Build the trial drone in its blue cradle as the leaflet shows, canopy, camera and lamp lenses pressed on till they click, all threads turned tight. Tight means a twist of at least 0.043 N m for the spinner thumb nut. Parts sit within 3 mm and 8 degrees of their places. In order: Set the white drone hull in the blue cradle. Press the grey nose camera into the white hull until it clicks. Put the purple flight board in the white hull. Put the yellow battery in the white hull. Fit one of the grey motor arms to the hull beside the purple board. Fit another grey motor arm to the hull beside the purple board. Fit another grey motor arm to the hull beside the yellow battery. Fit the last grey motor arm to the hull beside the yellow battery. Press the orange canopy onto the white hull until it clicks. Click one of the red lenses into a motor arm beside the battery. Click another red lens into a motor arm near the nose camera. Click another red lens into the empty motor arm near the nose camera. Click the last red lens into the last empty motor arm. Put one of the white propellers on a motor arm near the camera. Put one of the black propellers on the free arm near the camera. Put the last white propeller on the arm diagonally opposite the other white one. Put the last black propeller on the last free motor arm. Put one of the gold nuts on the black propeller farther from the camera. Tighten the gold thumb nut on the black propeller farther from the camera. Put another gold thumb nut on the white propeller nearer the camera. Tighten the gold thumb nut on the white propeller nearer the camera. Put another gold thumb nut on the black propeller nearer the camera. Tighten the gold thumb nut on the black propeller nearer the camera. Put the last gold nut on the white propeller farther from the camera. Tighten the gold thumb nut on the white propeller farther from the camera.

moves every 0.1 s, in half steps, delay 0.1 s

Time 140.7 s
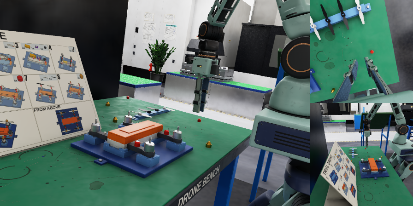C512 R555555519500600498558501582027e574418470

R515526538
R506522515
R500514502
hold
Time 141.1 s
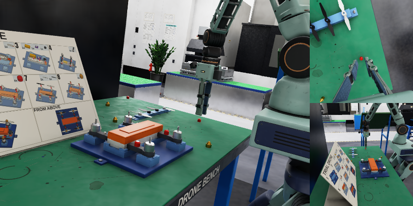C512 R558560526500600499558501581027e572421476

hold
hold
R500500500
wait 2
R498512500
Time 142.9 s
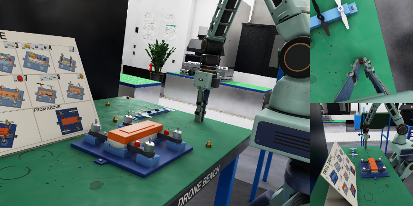C512 R557567527500600501558499581013e569424479

hold
R500500500500500500495
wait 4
R495486495
R486472484
R468468458
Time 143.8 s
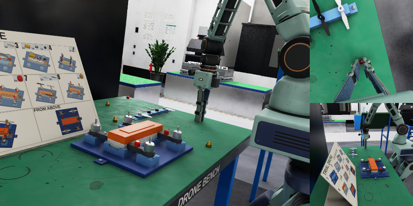C512 R556565526500600501558499581013e570422477

R449472437500498500500
R432476421e485480435
R422478408498498500500
R422480404498498500500
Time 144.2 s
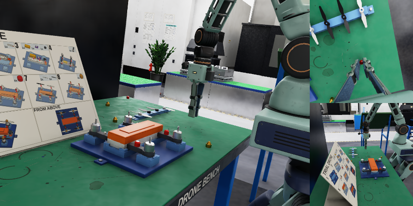C512 R544559511500600501558499582013e568418463

R424482406
R422482406498498500500
R422482406498496500500
R422480404
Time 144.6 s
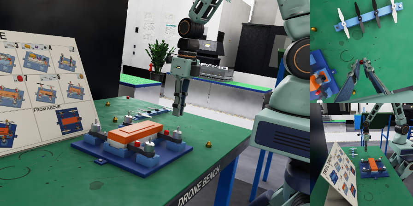C512 R527555490500600501556499583013e566416451

R422480404
R422482406500498500500
R427484411
R434488418498498502500
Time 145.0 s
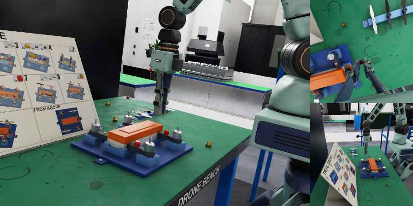C512 R509551469501600501555499584013e563417442

R446494433498498502500
R459504451
R471514466498498500500
R486520484
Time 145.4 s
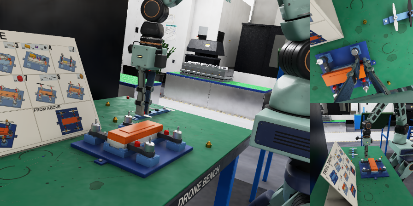C512 R498550456500600501554499584013e558419438

R497520496
hold
hold
hold
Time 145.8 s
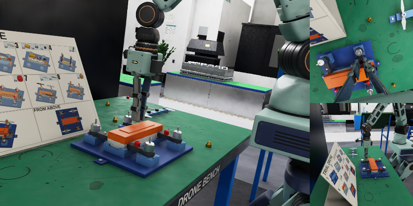C512 R497553454500600500554500584013e556420438

hold
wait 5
R500504500
R498508500
R498510502502500500500
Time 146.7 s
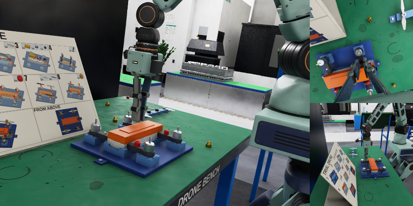C512 R497554454500600500553500585013e555421438

R500512502
R500512500
R500510500
R500510500
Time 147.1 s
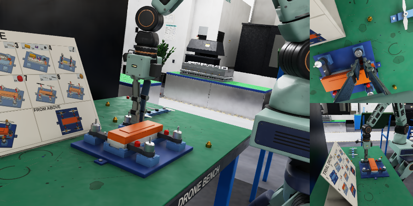C512 R497557455500600501553499585013e554422438

R500510500
R500516500
R500520500
R500522500
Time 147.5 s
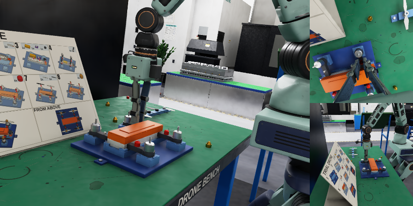C512 R497557455500600501553499585013e553422438

R498502500
hold
R500502500
hold
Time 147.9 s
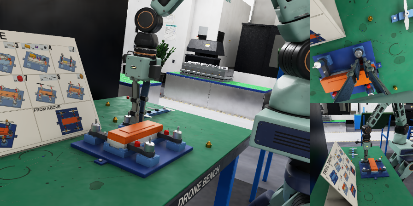C512 R497557455500600501553499585013e553422438

hold
hold
R502502500500500500510
R502502500500500500508
hold
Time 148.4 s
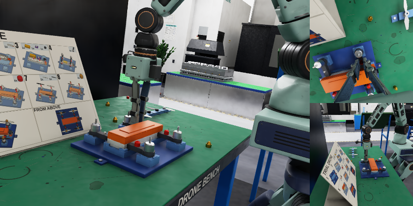C512 R497557455500600501554499584019e553422438

hold
R500498500
R500476500
R499452504
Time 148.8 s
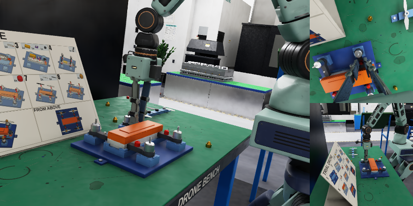C512 R497556455500600501553499584021e555421438

R498438516
R496436531500500502506
R493450553503502504500
R490470576505502505500
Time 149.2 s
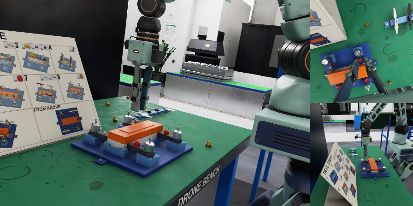C512 R496543460498600501554500584026e562417440

R486494599505502505500
R484510613505500507500
R484516619505500509500
R485514623505502509500
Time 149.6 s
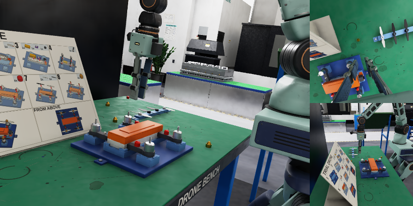C512 R494542482493600505554499584027e559419448

R483512622507502509500
R483514624507502509500
R485514623507502509500
R484514619507502509500
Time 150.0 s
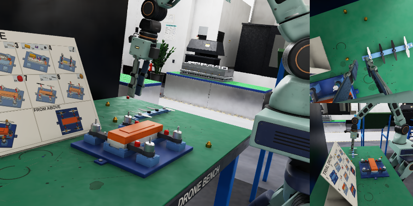C512 R490545510487599509556499583027e553425460

R482514620507502509500
R483516622506502511500
R485514621506500511500
R485514621508502511500
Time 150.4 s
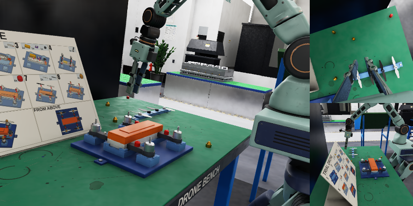C512 R487549536481597513557500582027e550434475

R483514624507502509500
R482514620505502509500
R484514619508502511500
R484514619508502511500
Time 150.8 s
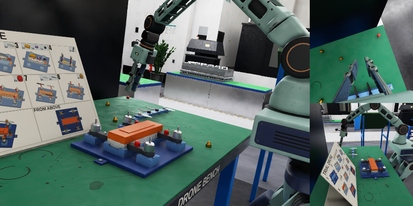C512 R484552564476595517558500582027e548447491

R483514609505500509500
R485516597505500509500
R488520574505502507500
R491524554505502505500
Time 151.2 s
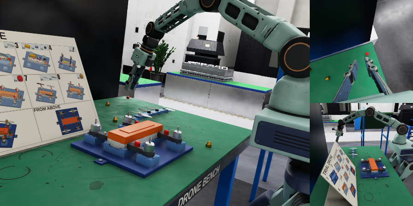C512 R481555587470593521558500582027e549465504

R494524529
R497520510
R496510501502500502500
hold
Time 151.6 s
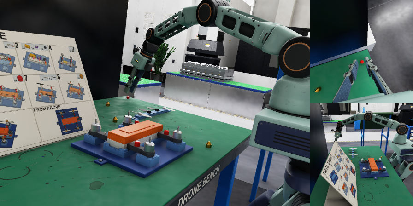C512 R480560592469592522558500581027e549470507

hold
hold
hold
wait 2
R498516502
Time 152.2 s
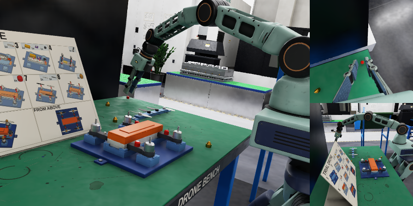C512 R480560592468592523558500581027e549470506

R496532503502500500500
R496532503
R498520500
hold
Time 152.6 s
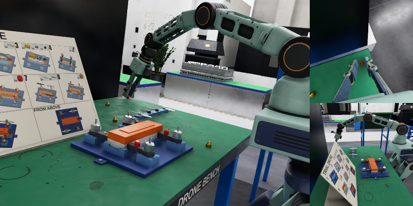C512 R479565593469592523558499581027e548474507

hold
hold
R500500500500500500481
hold
hold
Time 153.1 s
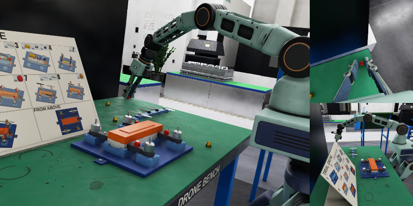C512 R479566593469592523558499581025e548474507

hold
hold
hold
R500500500500500500494
hold
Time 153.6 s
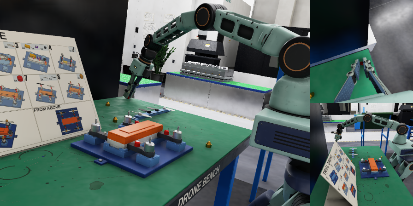C512 R479566593469592523558499581013e548474507

hold
hold
hold
R501478494
R500456484
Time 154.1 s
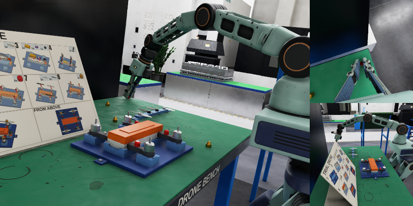C512 R479564592468592523558499581013e548472507

R500450458e495432464
R500460427
R500472399
R499484379498498498500
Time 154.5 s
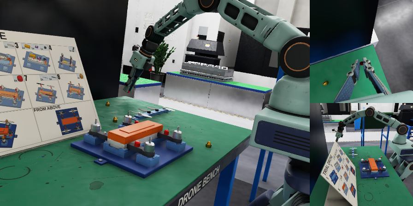C512 R479555577468592524558499581013e548453496

R500492371
R500494373498498498500
R500494371
R500494371
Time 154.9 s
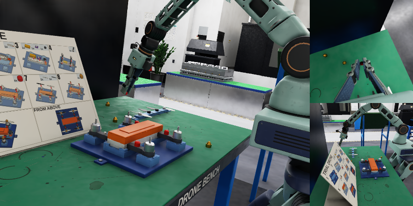C512 R479553549467592523557500582013e549437480

R500494373498498498500
R500494371
R501494375500498498500
R500494373
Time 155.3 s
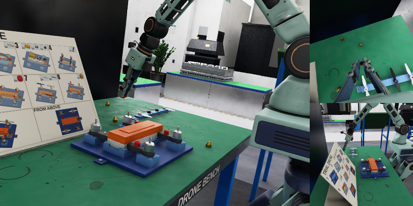C512 R479552520467592523556500583013e551428463

R500492371
R500492373498498498500
R500494373
R500494373500498498500
